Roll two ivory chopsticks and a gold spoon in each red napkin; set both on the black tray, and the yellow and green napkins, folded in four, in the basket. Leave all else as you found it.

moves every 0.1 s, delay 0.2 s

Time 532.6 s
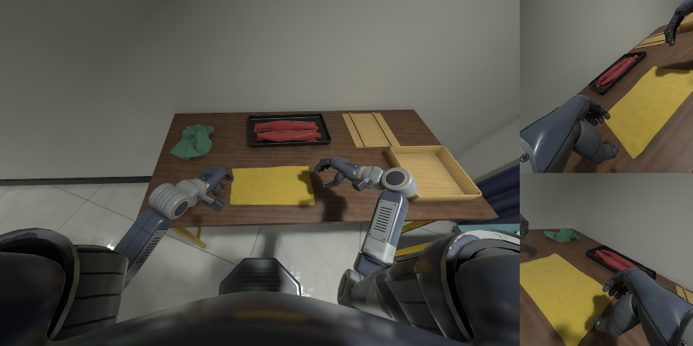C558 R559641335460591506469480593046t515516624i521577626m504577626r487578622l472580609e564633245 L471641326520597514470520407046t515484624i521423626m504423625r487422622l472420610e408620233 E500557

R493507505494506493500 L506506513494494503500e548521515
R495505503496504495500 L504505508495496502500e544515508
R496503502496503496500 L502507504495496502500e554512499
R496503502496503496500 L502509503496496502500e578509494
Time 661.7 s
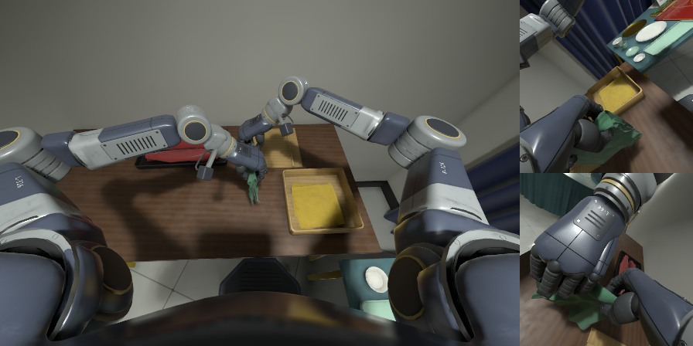C558 R494617346499600495400499498001t516542623i521557624m504558624r488554622l473556609e586570312 L495617319501600500400501497001t516458622i521442624m504442624r488445622l472443609e395564297 E500557

hold
hold
hold
hold
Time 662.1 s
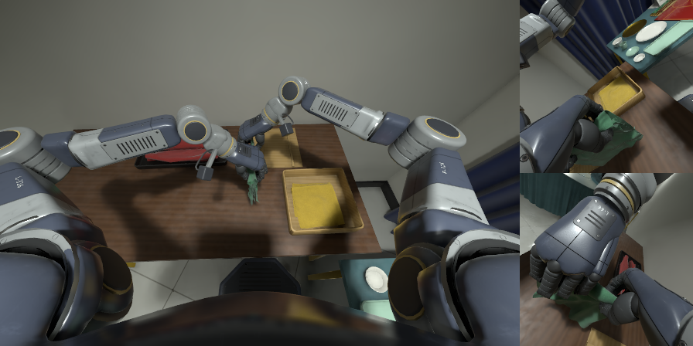C558 R494617346499600495400499498001t516542623i521557624m504558624r488554622l473556609e586570312 L495617319501600500400501497001t516458622i521442624m504442624r488445622l472443609e395564297 E500557

R502501497 L502501498
R504503496 L504503496
R508505494 L508505493
R511507492 L511507491
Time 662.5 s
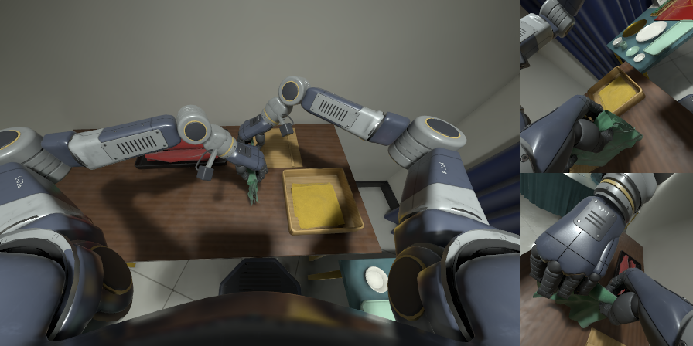C558 R495617346499600495400499497001t516542623i521557624m504558624r488554622l473556609e587570311 L495617319501600500400501497001t516458622i521442624m504442624r488445622l472443609e395564297 E500557

R513509489500499500500 L514510489
R515511488 L516511488500499500500
R517512488 L518512488
R519513488e516507487 L520513488e516502514
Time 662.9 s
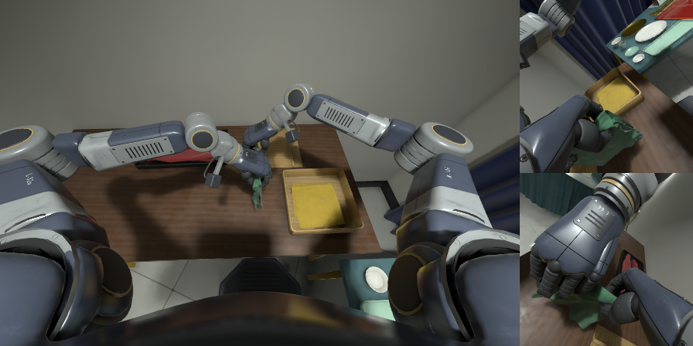C558 R499620343499600495400499497001t516542623i521557624m504558624r488554622l473556609e591572309 L499620316501600500400501497001t516458622i521442624m504442624r488445622l472443609e398565300 E500557

R520513488500499500500e516506487 L520513488
R520513489 L520512489501499500500
R520512491 L520512491
R519510493 L520511492
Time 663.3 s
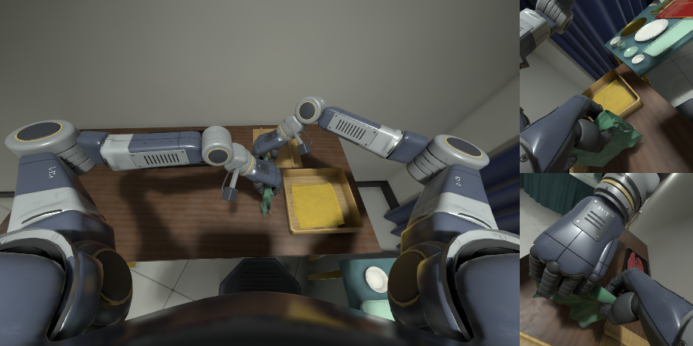C558 R507626338499600495400499496001t516542623i521557624m504558624r488554622l473556609e598576303 L508626311501600500400501497001t516458622i521442624m504442624r488445622l472443609e404566305 E500557

R519510494 L520510494
R521509495500500500500 L520509495
R522508495500500501500e513505484 L522508495500500501500e525503512
R523508495e513504483 L523508495500500502500
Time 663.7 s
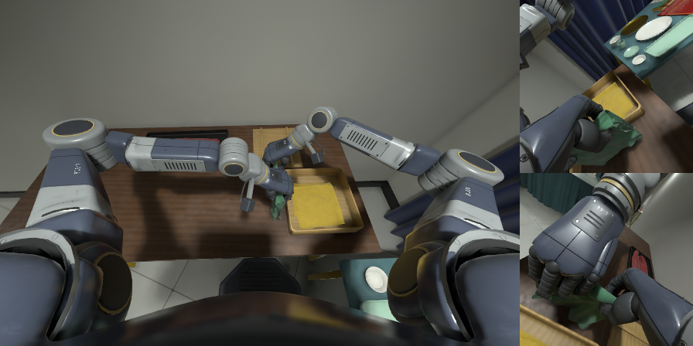C558 R515631335499600495400499496001t516542623i521557624m504558624r488554622l473556609e604579297 L516631308501600500400501496001t516458622i521442624m504442624r488445622l472443609e413570310 E500557

R524508496500500502500e512506482 L524508496
R524508496 L524508496500500502500
R523508497500500502500 L523507497500500502500
R522508498500500502500 L522507498501500502500
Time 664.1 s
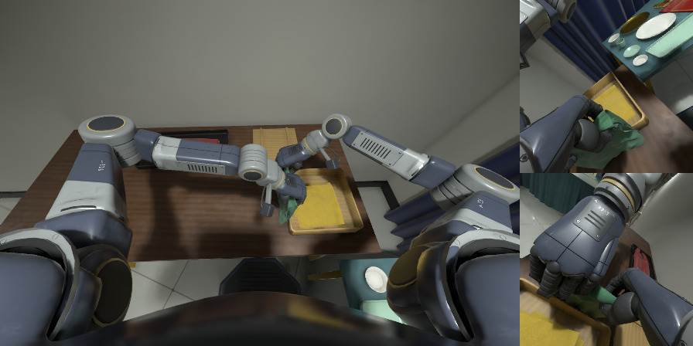C558 R525635333497600495400497496001t516542623i521557624m504558624r488554622l473556609e610582289 L526635307499600500400499496001t516458622i521442624m504442624r488445622l472443609e424571315 E500557

R521508499500500503500 L521508499501500502500
R521508500500500503500 L520509499500500503500
R520509499500500504500e504507487 L519509499500500504500e528500503
R519509499500500504500e503506488 L519509499500500504500e529499502
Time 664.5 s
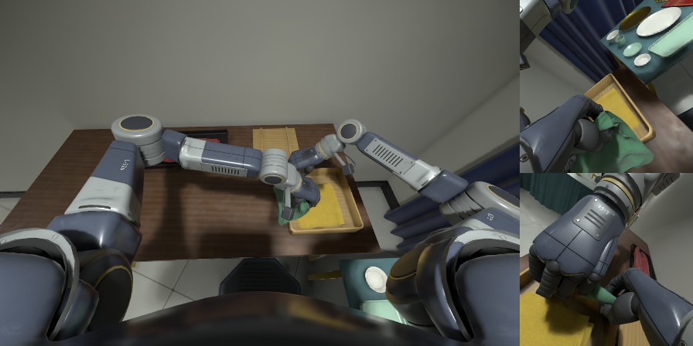C558 R535639333493600495400493496001t516542623i521557624m504558624r488554622l473556609e613586281 L536639307495600500400495496001t516458622i521442624m504442624r488445622l472443609e437574318 E500557

R518509499500500504500e502509489 L519509499500500505500e529500500
R518509499500500505500e500510489 L518509499500500505500e529501499
R517509499500500506500e500509490 L517508499501500505500
R516508500500500506500 L516508499501500505500
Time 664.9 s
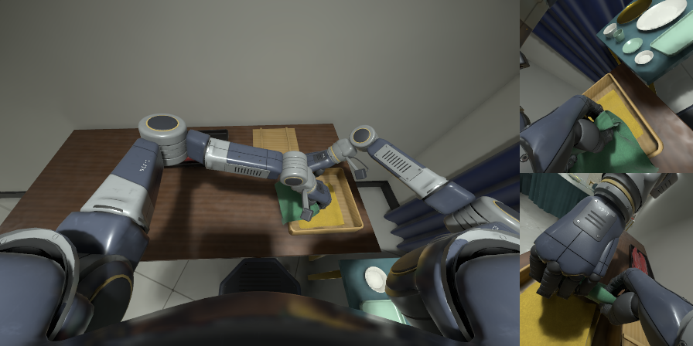C558 R544643333487599495401486496001t516542623i521557624m504558624r488554622l473556609e615590274 L545643306488599500401488496001t516458622i521442624m504442624r488445622l472443609e450574319 E500557

R516508499500500505500 L516507499500500506500
R515507499500500505500 L515506499500500506500
R514506499500500506500 L514506499500500506500
R513505499500500507500 L513506499500500506500
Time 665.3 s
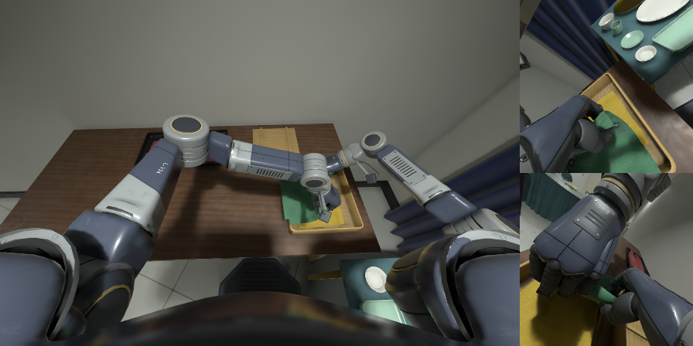C558 R551647333478597495403477496001t516542623i521557624m504558624r488554622l473556609e615594270 L552647307479598500402479496001t516458622i521442624m504442624r488445622l472443609e462574317 E500557

R512505500500500507500 L513506500500500506500
R512506500500499506500 L512506500501500506500
R511507499500499506500 L511507500501500507500
R511508499500500506500 L511507499500500507500
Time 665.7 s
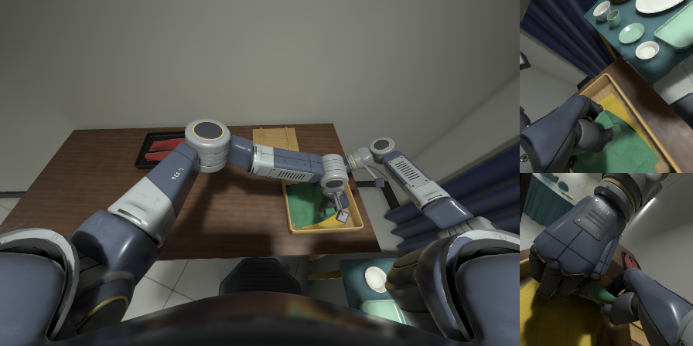C558 R557650333468594495406467496001t516542623i521557624m504558624r488554622l473556609e613598267 L558650307470595499405470496001t516458622i521442624m504442624r488445622l472443609e473575314 E500557

R510508499499500507500 L511508499500500506500
R509508499500500507500e496502506 L510508499500500506500
R507506499500500505500e497501505 L506506499501500505500
R505504499500500503500 L504503498501500503500
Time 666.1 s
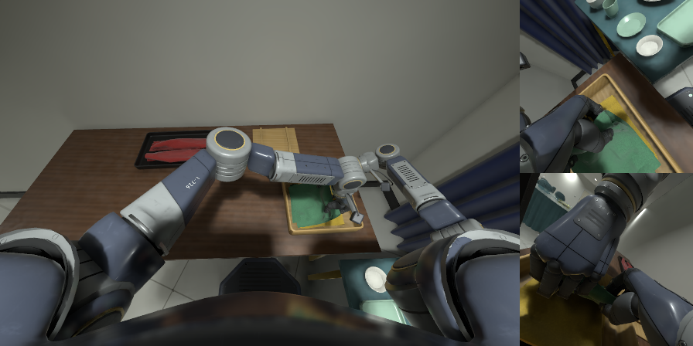C558 R562653333458591494409458496001t516542623i521557624m504558624r488554622l473556609e611601267 L563653307460592500408460496001t516458622i521442624m504442624r488445622l472443609e484576309 E500557

hold
L499500499
R499499499 L498500499500500500500
hold
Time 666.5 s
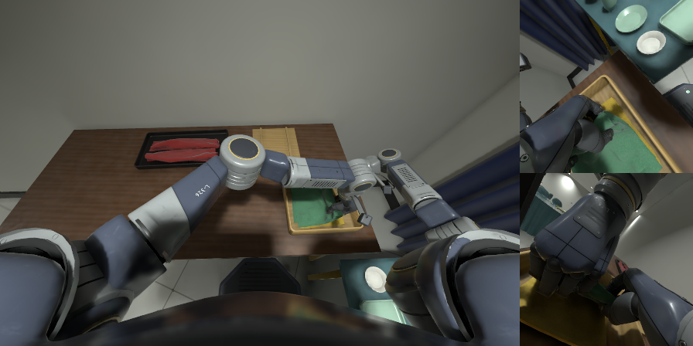C558 R564655333453588494412453496001t516542623i521557624m504558624r488554622l473556609e610601269 L565655307455589500411455496001t516458622i521442624m504442624r488445622l472443609e490576305 E500557

hold
R501501499 L501500499500500501500
R502502499500500501500 L502502499
R503503499500500502500 L504504499500500501500
